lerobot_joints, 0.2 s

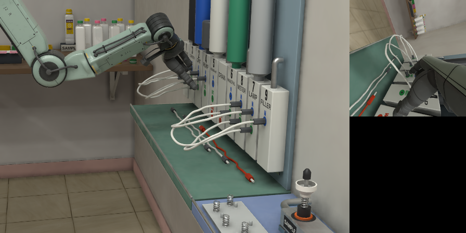R joints 9 25 92 43 -84 -100, 731 45 162, 61 0 -79, 4 100 4, 80, tips 20 -12 148, 20 122 150, 8 53 90, -13 48 79. Torso joints 690. Camera 163 -1747 552, 27 93 -26, 96 -28 2
{"j1.pos": 8.7, "j2.pos": 24.7, "j3.pos": 92.2, "j4.pos": 42.6, "j5.pos": -84.4, "j6.pos": -100.1, "grip.pos": 70, "thumb_x.pos": 19.8, "thumb_y.pos": -12.4, "thumb_z.pos": 147.7, "index_x.pos": 19.6, "index_y.pos": 121.6, "index_z.pos": 149.5, "middle_x.pos": 8.1, "middle_y.pos": 52.6, "middle_z.pos": 89.9, "ring_x.pos": -13.3, "ring_y.pos": 48.5, "ring_z.pos": 79.4, "t1.pos": 689.5}

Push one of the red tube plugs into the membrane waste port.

{"j1.pos": 10.8, "j2.pos": 24.3, "j3.pos": 88.7, "j4.pos": 44.1, "j5.pos": -83.8, "j6.pos": -104.3, "grip.pos": 71, "thumb_x.pos": 19.6, "thumb_y.pos": -13.1, "thumb_z.pos": 147.4, "index_x.pos": 19.6, "index_y.pos": 124.7, "index_z.pos": 148.1, "middle_x.pos": 8.1, "middle_y.pos": 52.6, "middle_z.pos": 90.0, "ring_x.pos": -13.3, "ring_y.pos": 48.5, "ring_z.pos": 79.5, "t1.pos": 689.5}
